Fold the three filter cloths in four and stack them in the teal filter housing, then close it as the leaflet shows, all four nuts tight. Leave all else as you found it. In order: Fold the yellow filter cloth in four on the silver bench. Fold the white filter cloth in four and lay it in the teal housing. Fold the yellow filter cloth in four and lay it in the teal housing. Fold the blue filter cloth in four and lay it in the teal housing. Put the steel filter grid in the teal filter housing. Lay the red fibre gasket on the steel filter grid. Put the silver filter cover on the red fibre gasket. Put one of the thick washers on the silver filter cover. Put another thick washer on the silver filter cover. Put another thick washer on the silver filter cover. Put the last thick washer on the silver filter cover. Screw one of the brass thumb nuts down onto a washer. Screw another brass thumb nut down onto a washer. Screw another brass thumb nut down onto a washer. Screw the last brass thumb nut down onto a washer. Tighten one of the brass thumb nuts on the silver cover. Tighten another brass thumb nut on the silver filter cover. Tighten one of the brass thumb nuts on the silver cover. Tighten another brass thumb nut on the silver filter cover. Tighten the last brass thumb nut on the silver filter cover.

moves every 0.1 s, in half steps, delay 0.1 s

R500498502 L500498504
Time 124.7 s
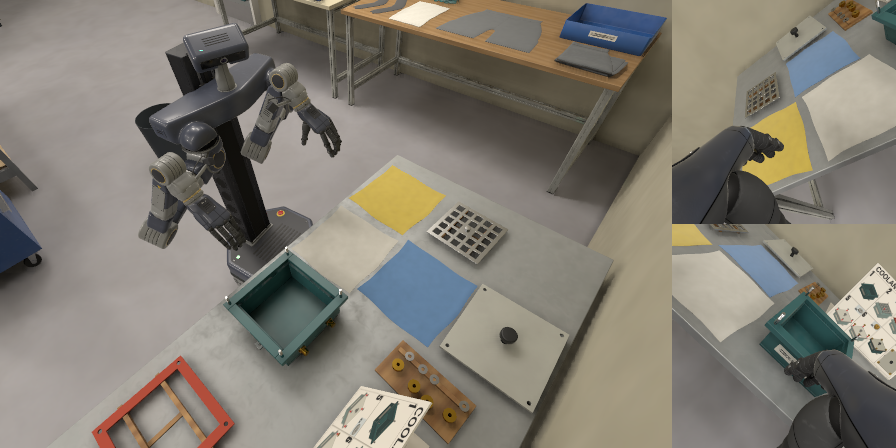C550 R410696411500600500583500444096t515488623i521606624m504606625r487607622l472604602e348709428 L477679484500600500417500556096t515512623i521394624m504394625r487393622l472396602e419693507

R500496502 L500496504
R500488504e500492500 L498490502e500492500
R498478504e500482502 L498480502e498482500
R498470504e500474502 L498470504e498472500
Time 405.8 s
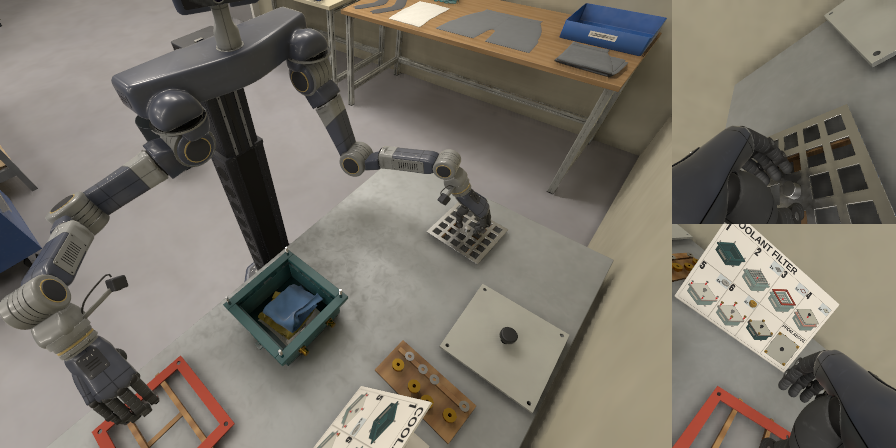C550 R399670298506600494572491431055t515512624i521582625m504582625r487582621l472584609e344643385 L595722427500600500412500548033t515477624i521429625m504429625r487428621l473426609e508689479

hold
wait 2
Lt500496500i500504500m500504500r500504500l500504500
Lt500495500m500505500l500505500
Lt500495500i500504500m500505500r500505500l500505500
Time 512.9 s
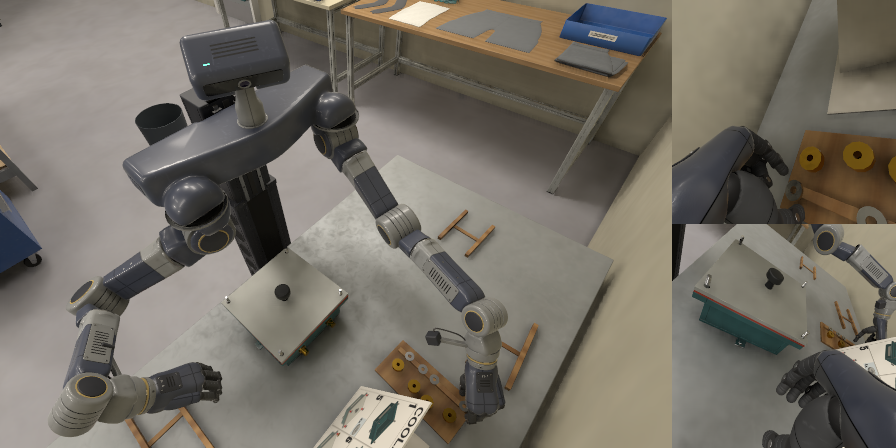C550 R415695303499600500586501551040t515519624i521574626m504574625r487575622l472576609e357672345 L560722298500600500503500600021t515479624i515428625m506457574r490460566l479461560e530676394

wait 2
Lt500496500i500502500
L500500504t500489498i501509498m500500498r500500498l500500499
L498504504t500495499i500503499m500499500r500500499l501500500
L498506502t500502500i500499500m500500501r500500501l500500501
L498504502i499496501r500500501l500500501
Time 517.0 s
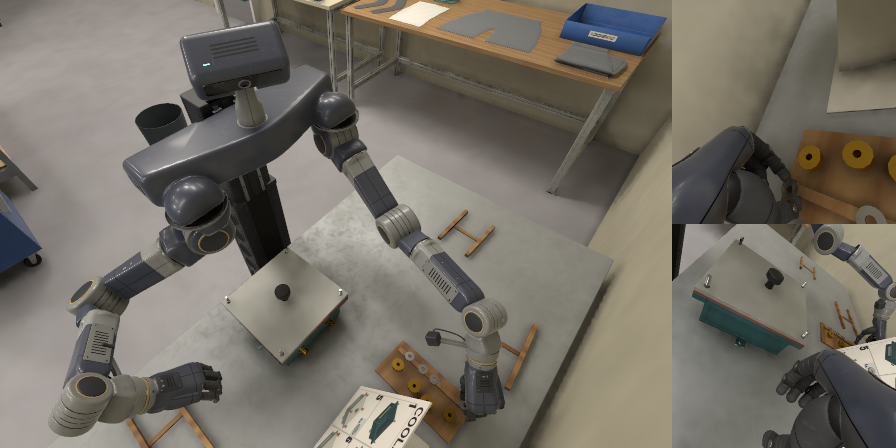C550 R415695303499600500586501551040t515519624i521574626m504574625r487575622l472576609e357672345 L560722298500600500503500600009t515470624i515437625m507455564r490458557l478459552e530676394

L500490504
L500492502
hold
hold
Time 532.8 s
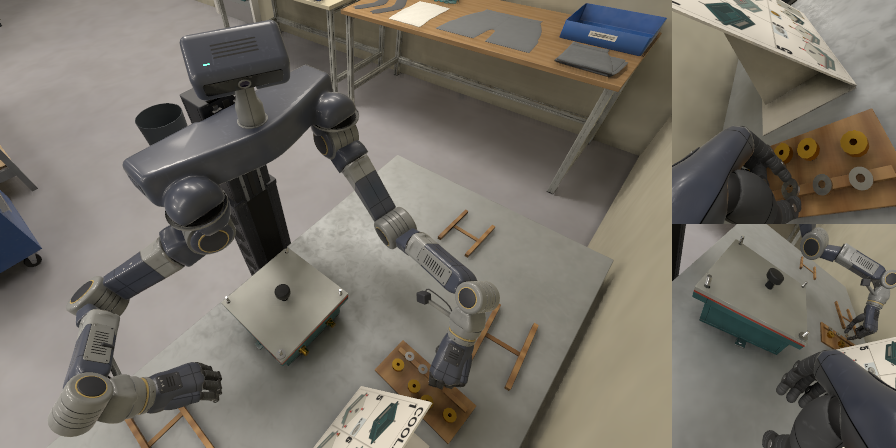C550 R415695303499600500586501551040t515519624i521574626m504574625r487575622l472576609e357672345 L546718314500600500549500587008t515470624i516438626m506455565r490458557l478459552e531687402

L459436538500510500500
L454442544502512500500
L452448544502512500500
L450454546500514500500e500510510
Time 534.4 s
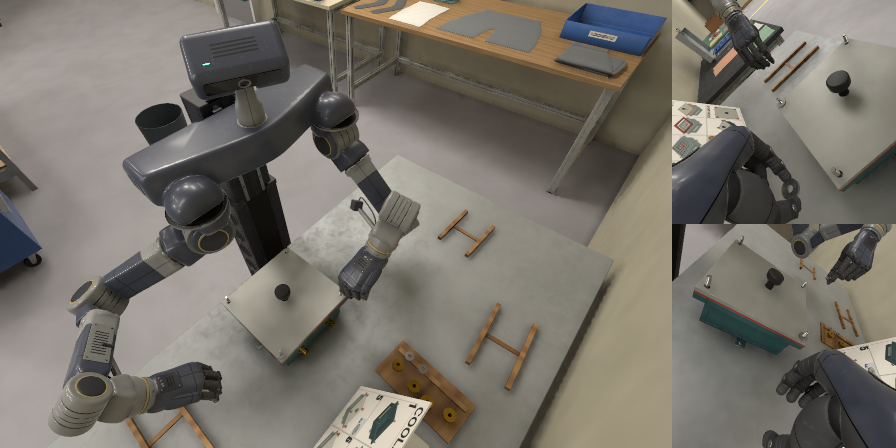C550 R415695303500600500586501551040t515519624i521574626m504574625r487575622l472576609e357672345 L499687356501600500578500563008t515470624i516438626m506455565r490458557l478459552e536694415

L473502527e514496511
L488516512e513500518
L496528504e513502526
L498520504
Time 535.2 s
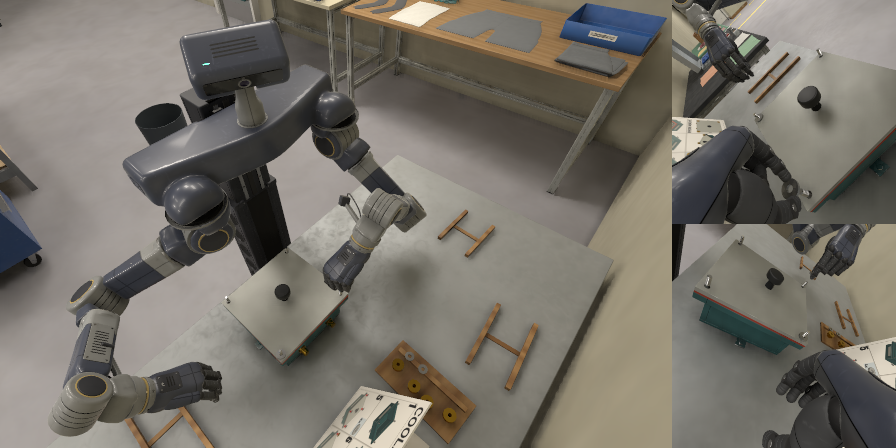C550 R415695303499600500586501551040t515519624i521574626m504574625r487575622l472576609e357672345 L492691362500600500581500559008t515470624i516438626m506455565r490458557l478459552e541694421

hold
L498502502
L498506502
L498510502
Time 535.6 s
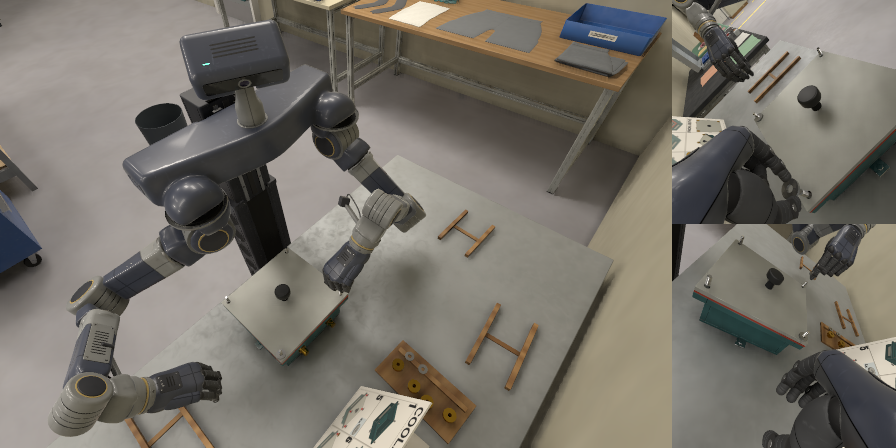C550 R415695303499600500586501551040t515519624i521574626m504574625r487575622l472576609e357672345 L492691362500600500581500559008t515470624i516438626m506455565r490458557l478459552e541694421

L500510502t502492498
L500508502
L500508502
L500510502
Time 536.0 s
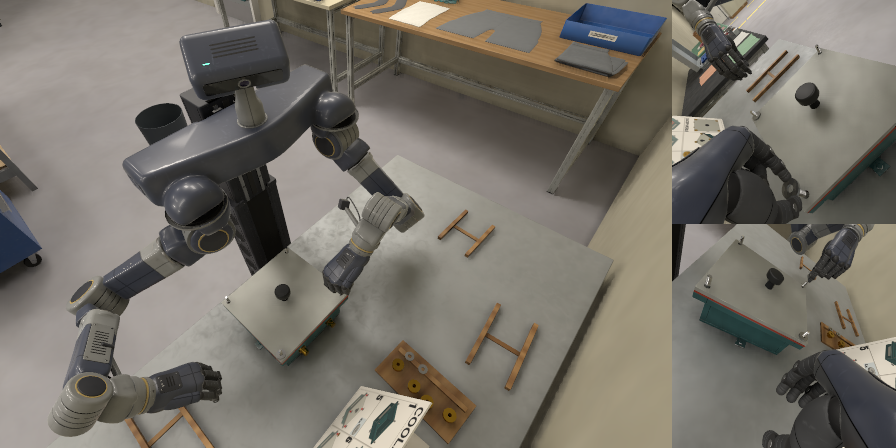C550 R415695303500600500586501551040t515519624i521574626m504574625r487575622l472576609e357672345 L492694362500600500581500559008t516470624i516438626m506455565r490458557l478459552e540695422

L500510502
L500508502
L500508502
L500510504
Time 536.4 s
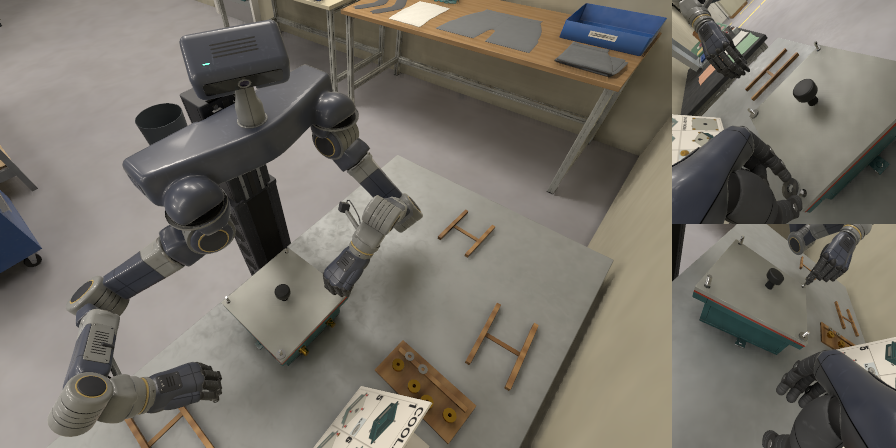C550 R415695303499600500586501551040t515519624i521574626m504574625r487575622l472576609e357672345 L492696361500600500581500559008t516470624i516438626m506455565r490458557l478459552e540697423

L498510504
L498508502
L500508502
hold
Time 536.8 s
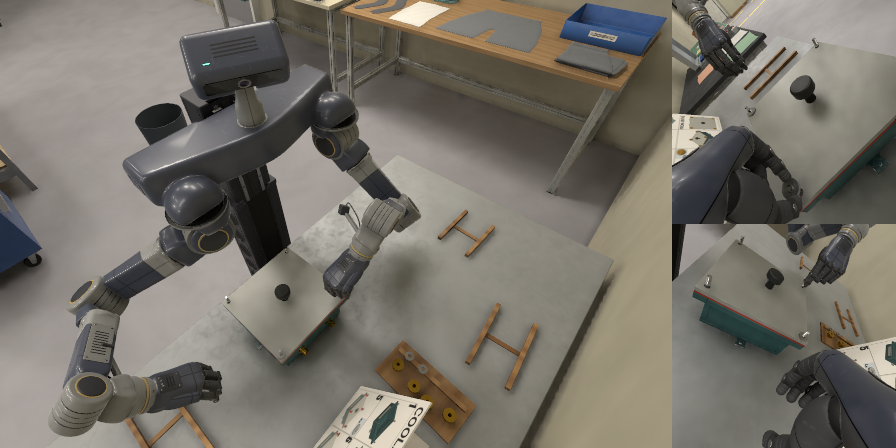C550 R415695303499600500586501551040t515519624i521574626m504574625r487575622l472576609e357672345 L492698361500600500581500559008t516470624i515438626m506455565r490458557l478459552e539698425

hold
hold
L500502504
L500506504
L500508502t499492498
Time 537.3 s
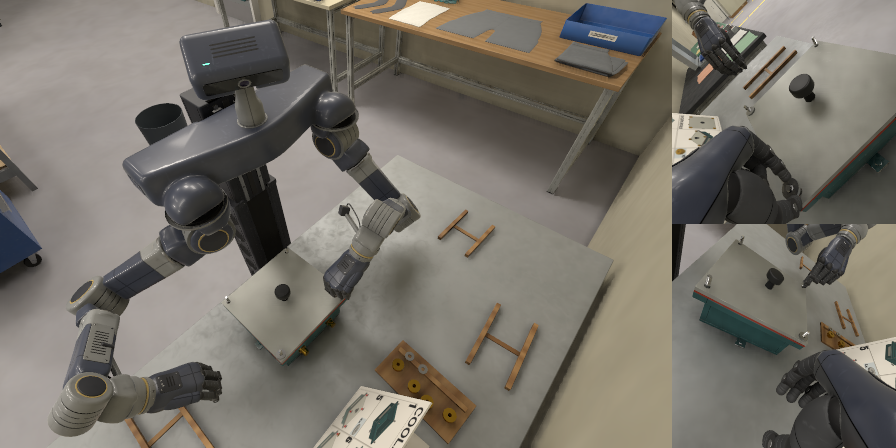C550 R415695303499600500586501551040t515519624i521574626m504574625r487575622l472576609e357672345 L492699361500600500581500559008t516470624i515438626m506455565r490458557l478459552e539699425

L500508502
hold
hold
hold
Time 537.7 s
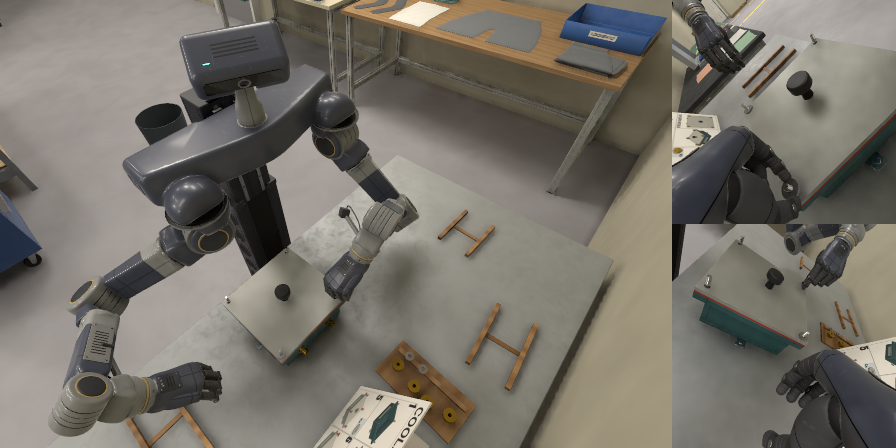C550 R415695303500600500586501551040t515519624i521574626m504574625r487575622l472576609e357672345 L492701361500600500581500559008t515470624i515438626m506455565r490458557l478459552e538700426

Lt500496499i500504499
Lt501500500i500501500
Lt500502500i500499500
Lt500503500i500497500
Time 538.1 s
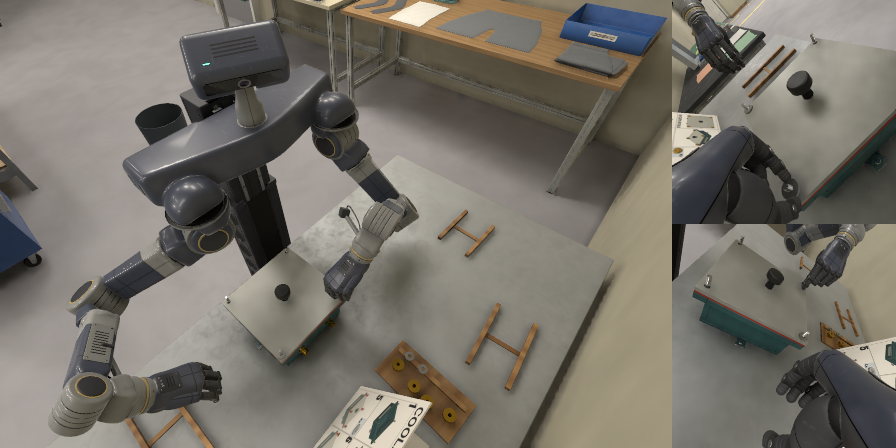C550 R415695303499600500586501551040t515519624i521574626m504574625r487575622l472576609e357672345 L492700361500600500581500559010t515471624i515437626m506455565r490458557l478459552e538700426

Lt500503500i500496500
Lt500507500i500492500m500500502r500500502l500500502
Lt500505500m500502504
Lm500501503r500502506l501502503
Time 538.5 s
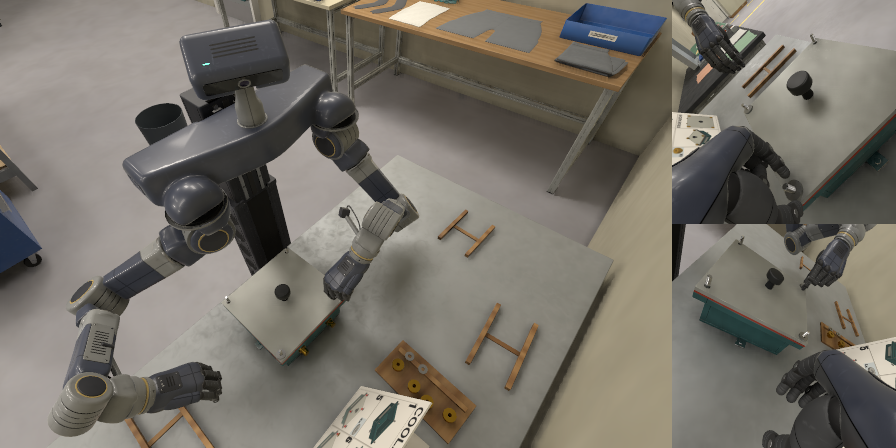C550 R415695303499600500586501551040t515519624i521574626m504574625r487575622l472576609e357672345 L492700361500600500581500559018t515476624i515431626m506455566r490458558l478459553e538700426

Lm500500506r500501505l501502503
Lm500500506r499500503l500500503
Lm500500502r500500502l500500503
Lm500500502r500500502
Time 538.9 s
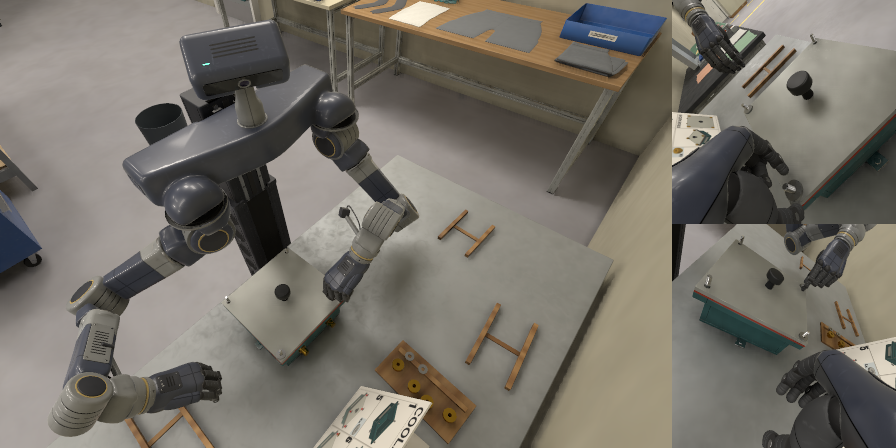C550 R415695303499600500586501551040t515519624i521574626m504574625r487575622l472576609e357672345 L492700361500600500581500559021t515478624i515428626m506456573r490459563l478460557e538700426

hold
Lr500500501l500500501
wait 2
L500480504i499501500
L500462502
L506454498500498500500
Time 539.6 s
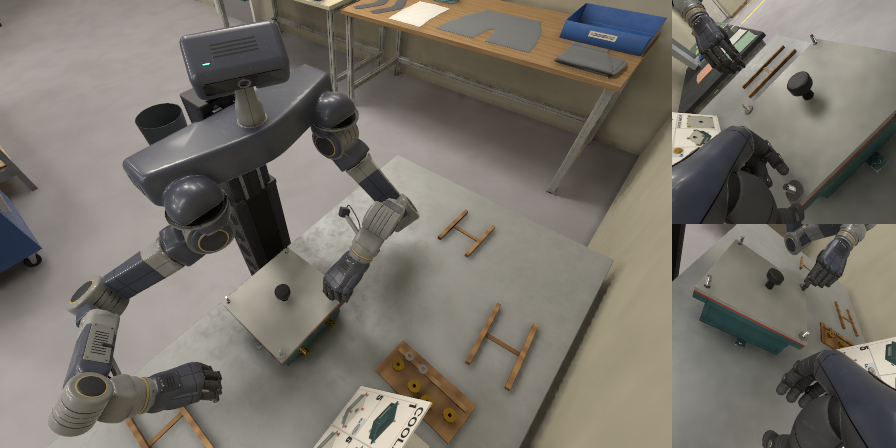C550 R415695303500600500586501551040t515519624i521574626m504574625r487575622l472576609e357672345 L492699361500600500581500559021t515478624i515428626m506456574r490459566l478461559e538699425

L520458489500494500500
L547470468500484500500
L572484447500476500500
L578496439500476500500e520476495
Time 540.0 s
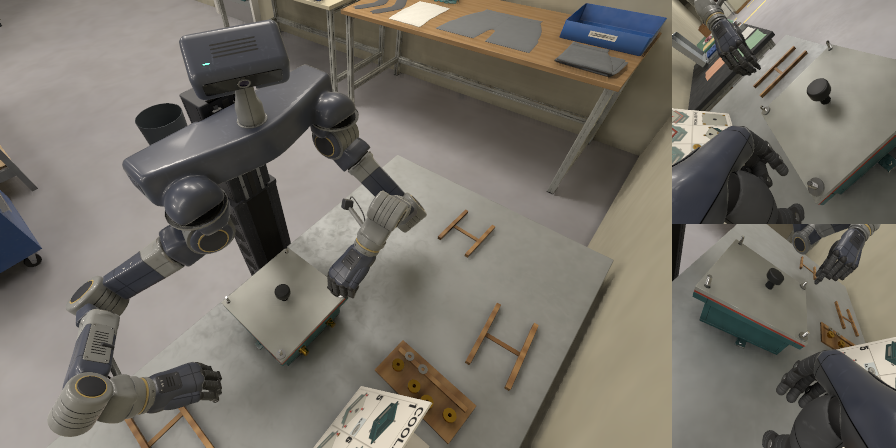C550 R414695303500600500586501551040t515519624i521574626m504574625r487575622l472576609e357672345 L495691359500600500579500562021t515478624i515428626m506456574r490459566l478461559e542693421

L574504441500478500500
L572510441498478500500
L570514441498480500500
L568518441498482500500
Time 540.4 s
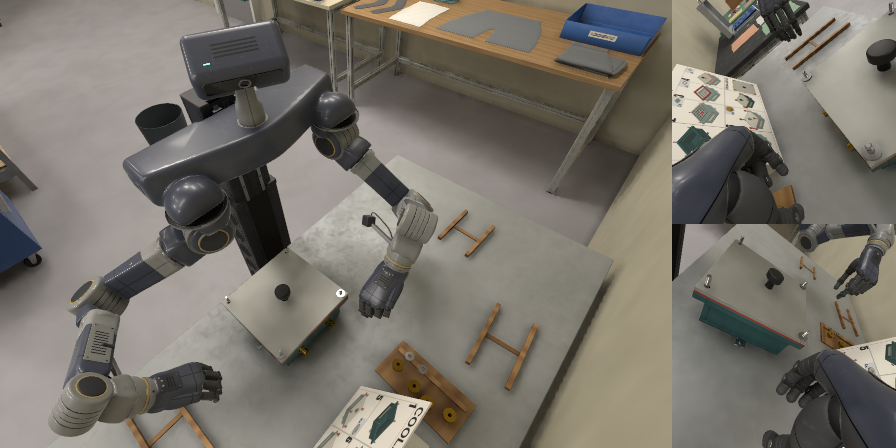C550 R415695303499600500586501551040t515519624i521574626m504574625r487575622l472576609e357672345 L513691344500600501565500576021t515478624i515428626m506456574r490459566l478461559e545688419

L570522441498482498500
L572530441498482498500
L570536441498484500500
L560546450498488500500
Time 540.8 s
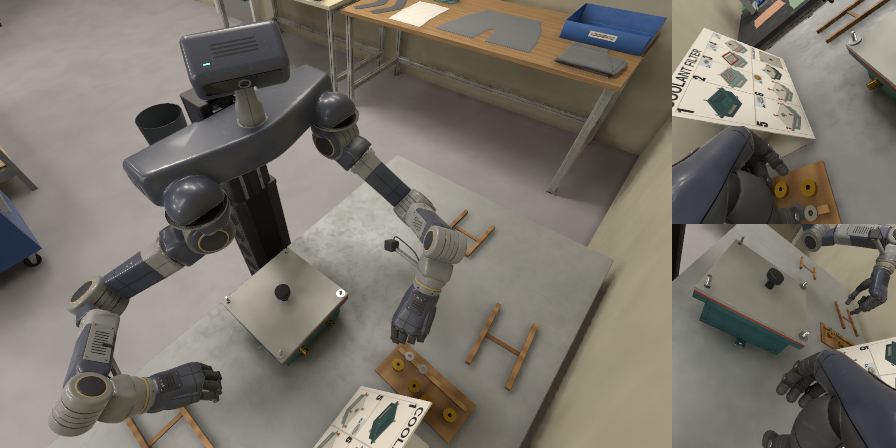C550 R415695303499600500586501551040t515519624i521574626m504574625r487575622l472576609e357672345 L529696330500600501554500584021t515478624i515428626m506456574r490459566l478461559e546685416

L546554460498492498500e498492488
L529560475
L516564487498498498500
L506558498
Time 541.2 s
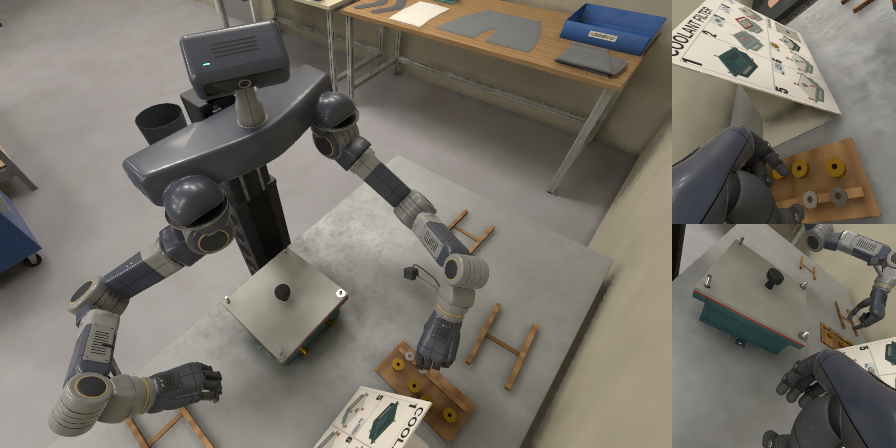C550 R415695303499600500586501551040t515519624i521574626m504574625r487575622l472576609e357672345 L540708321500600500548500588021t515478624i515428626m506456574r490459566l478461559e545683413

L502544500
L500524502
hold
hold
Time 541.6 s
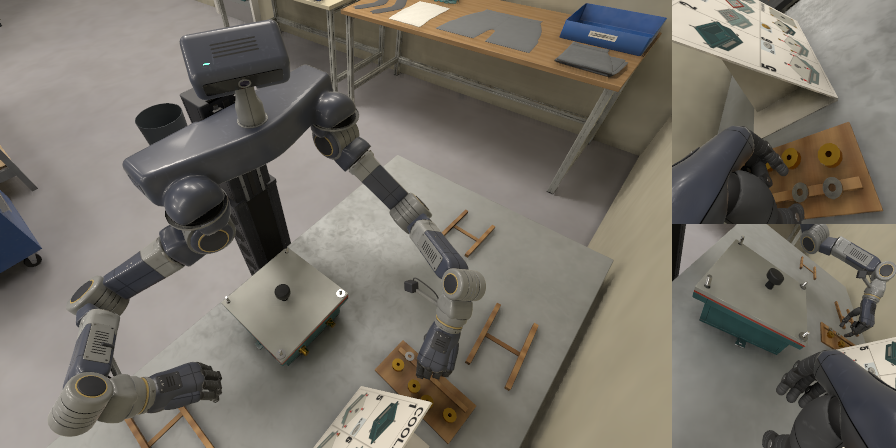C550 R415695303499600500586501551040t515519624i521574626m504574625r487575622l472576609e357672345 L540718320500600500548500588021t515478624i515428626m506456574r490459566l478461559e543687414

hold
L500500502
L500504502
L498510502
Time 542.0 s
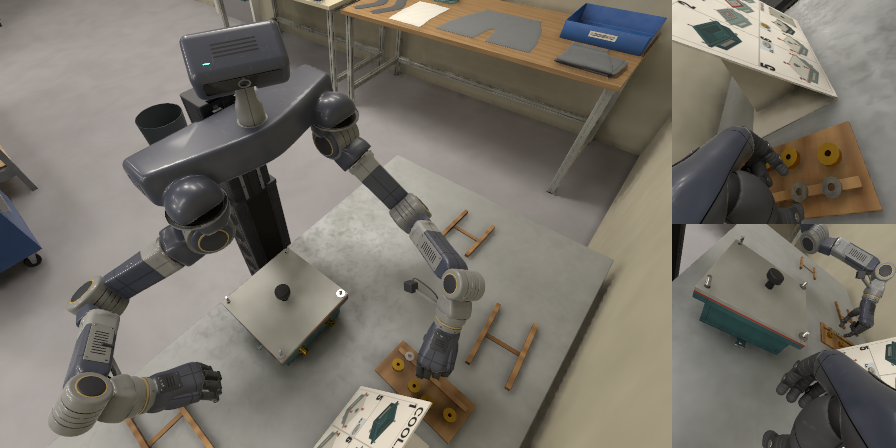C550 R415695303500600500586501551040t515519624i521574626m504574625r487575622l472576609e357672345 L540718320500600500548500588021t515478624i515428626m506456574r490459566l478461559e543687414

L498512502
L500514502
L500514504
L500514504
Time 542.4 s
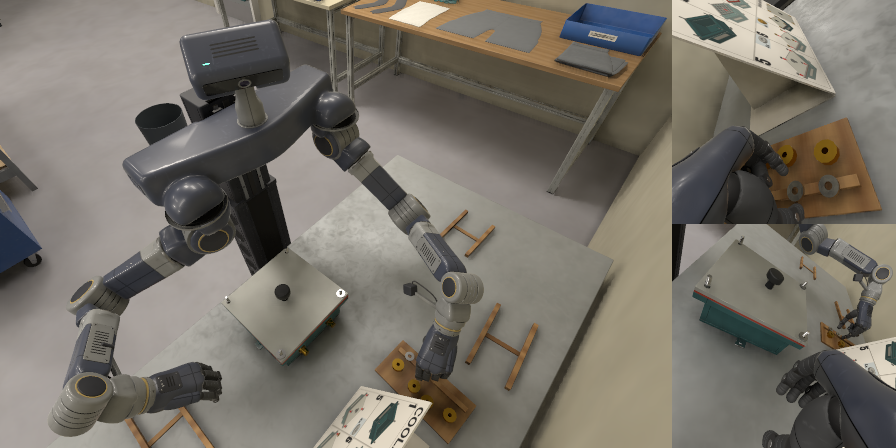C550 R415695303500600500586501551040t515519624i521574626m504574625r487575622l472576609e357672345 L540721320500600500548500588021t515478624i515428626m506456574r490459566l478461559e542688414

L500512502
L500510502
L500506502
hold
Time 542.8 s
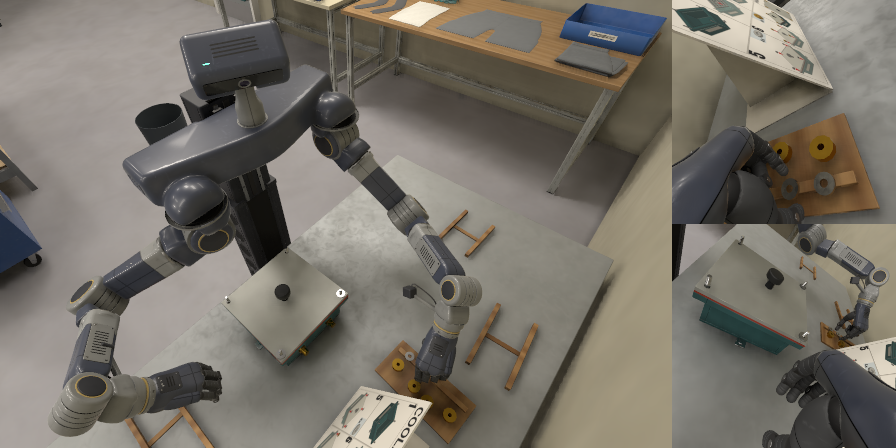C550 R415695303499600500586501551040t515519624i521574626m504574625r487575622l472576609e357672345 L540724320500600500548500588021t515478624i515429626m506456574r490459566l478461559e541689415

hold
Li500500499
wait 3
Lt500496500i500503500
Lt500495500
Lt500495500i500503500
Lt500496500i500504500
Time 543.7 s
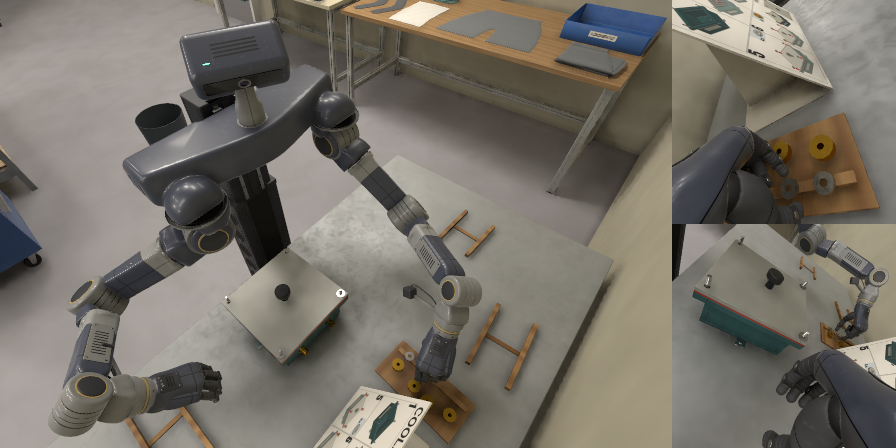C550 R415695303499600500586501551040t515519624i521574626m504574625r487575622l472576609e357672345 L540724319500600500548500588017t515475624i515431625m506456574r490459566l478461559e541689415

Lt500496500
Lt500496500i500504500
Lt500496500i500504500
Lt500496500i500504500
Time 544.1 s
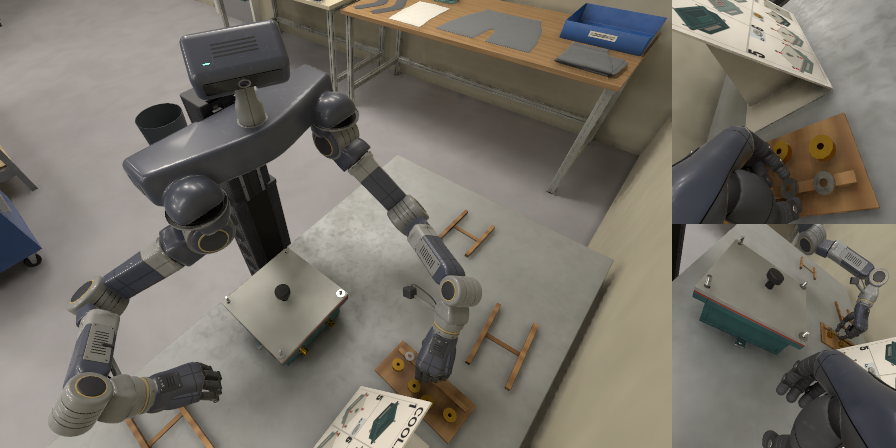C550 R415695303499600500586501551040t515519624i521574626m504574625r487575622l472576609e357672345 L540724319500600500548500588010t515470624i515434625m506456574r490459566l478461559e541689415

Lt500498500i500501500
Lt500494498i501505498m500500498r500500499l501500499
Lt500493498i501506498m500500497r500500497l501500497
Lt500492498i501508498m500500497
Lt501492498m500500497r500500497
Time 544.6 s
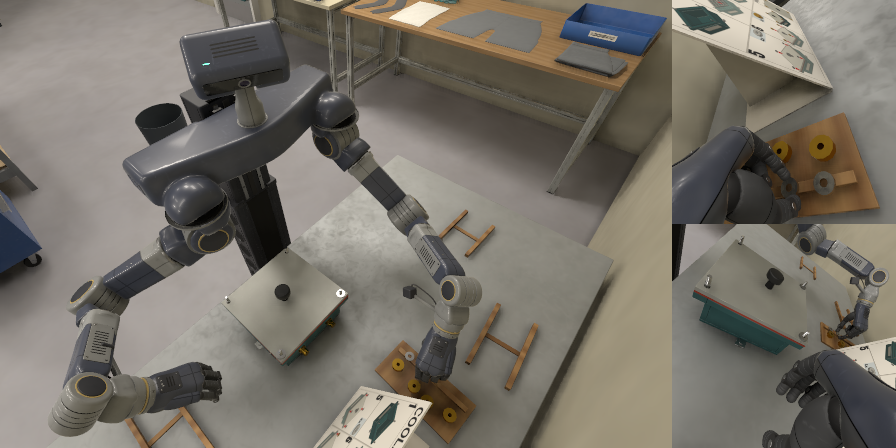C550 R415695303499600500586501551040t515519624i521574626m504574625r487575622l472576609e357672345 L540724320500600500548500588007t515468624i515436625m507456572r490459564l479460558e541689415

Lm500500497r500500497l500500498
Lm500500497l500500498
Lm500500497r500500497l500500498
Lm500500497l500499498
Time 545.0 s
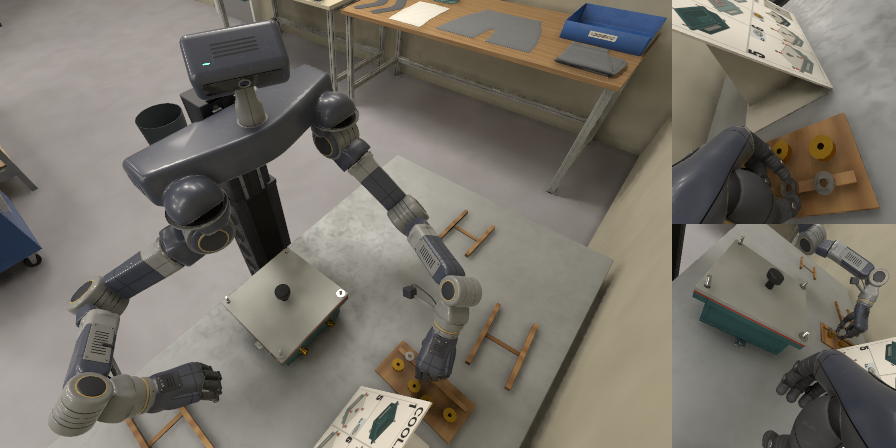C550 R415695303499600500586501551040t515519624i521574626m504574625r487575622l472576609e357672345 L540724319500600500548500588007t515468624i515436625m507456569r490460561l479460555e541689415

hold
Lm500499498r500499499l500499498
hold
hold
R500496502 L498496504r499499499
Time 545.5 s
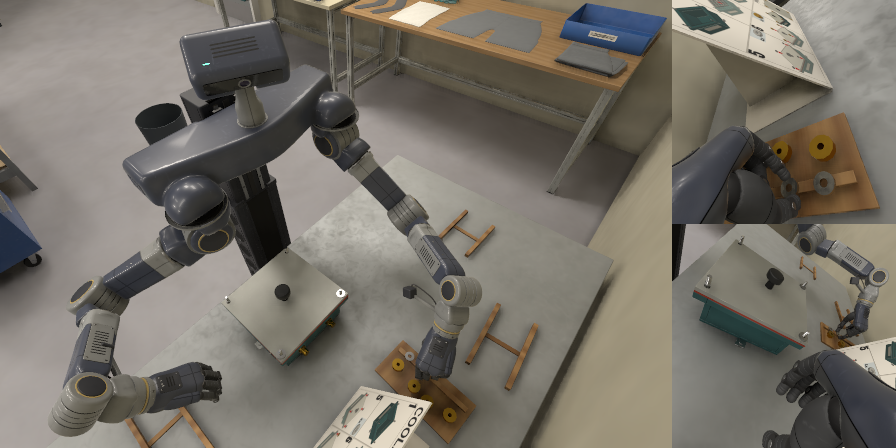C550 R415695303499600500586501551040t515519624i521574626m504574625r487575622l472576609e357672345 L540724319500600500548500588008t515468624i515436625m507455565r490459558l478459552e541689415

R500488502e502490498 L498488504e502486498
R500476504e502476498 L500476502e502472498
R500466504e500466498 L502464502e502462496
R500456504e500460496 L500456504e502458496
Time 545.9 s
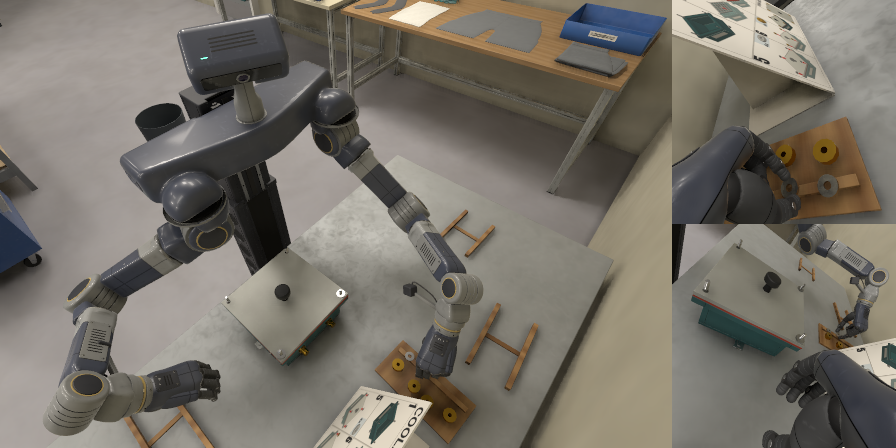C550 R415691303499600500586501551040t515519624i521574626m504574625r487575622l472576609e357669345 L540720319500600500548500588008t515468624i515436625m507455565r490458558l478459552e542687415

R500446502e500454494 L500446504e502454496
R500448502e500454494 L500448502e502454496
R500458502e500460498 L500458502e500458496
R500462504e502462498 L498462502e498460498
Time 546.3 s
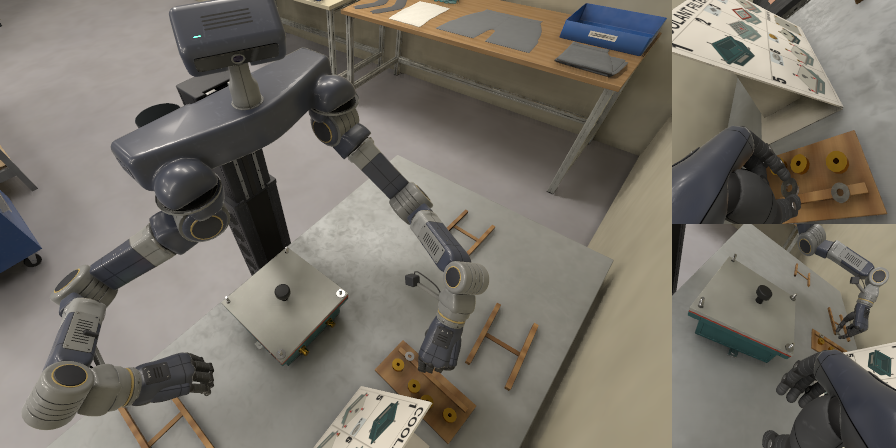C550 R415681303499600500586501551040t515519624i521574626m504574625r487575622l472576609e357660345 L540710320500600500548500588008t515468624i515436625m507455565r490458558l478459552e542677415

R500460504e502460498 L498460502e498458498
R498456504e500458498 L500458504e500456498
R498456502e500458498 L500458504e500456498
R500456502e502458498 L500456504e500456496
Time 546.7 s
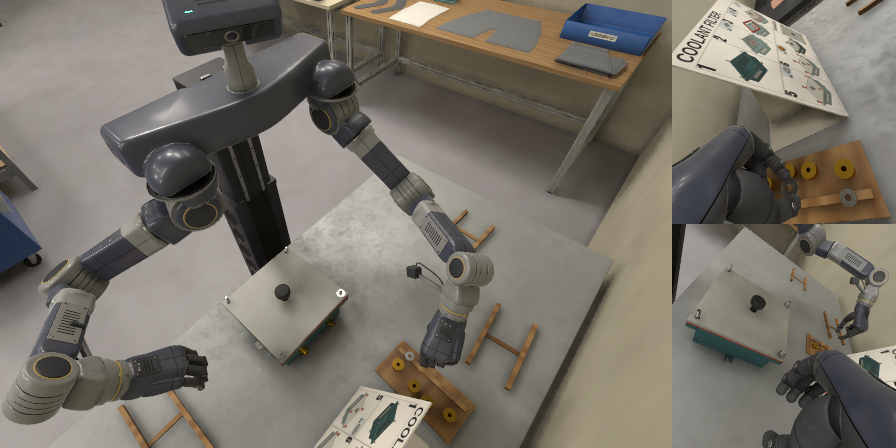C550 R414672303499600500586501551040t515519624i521574626m504574625r487575622l472576609e357651345 L540701320500600500548500588008t515468624i515436625m507455565r490458558l478459552e542668415

R500454502e502456496 L500454502e500454496
R500456504e500456498 L500456502e500456496
R500460504e500458498 L500458504e500458498
R500460504e502460498 L498460504e500458498
